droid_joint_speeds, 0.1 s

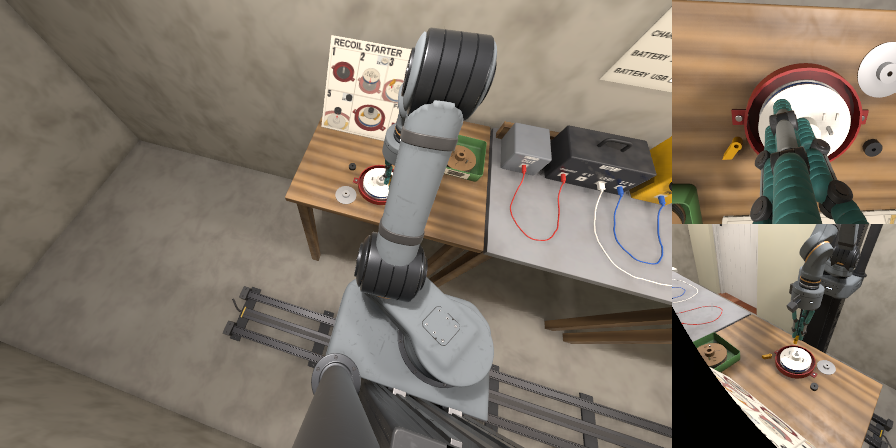R joints -58 54 30 113 -12 44 129, 484 154 901, -1 -1 -100, -70 71 0, 15. Torso joints 750. Base. Camera -2 187 1562, 41 12 -90, 29 -96 0

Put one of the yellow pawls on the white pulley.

[-0.16, -0.19, 0.23, -0.37, 0.08, 0.10, 0.80, 0.90, 0.000, 0.000, 0.000, 0.00]
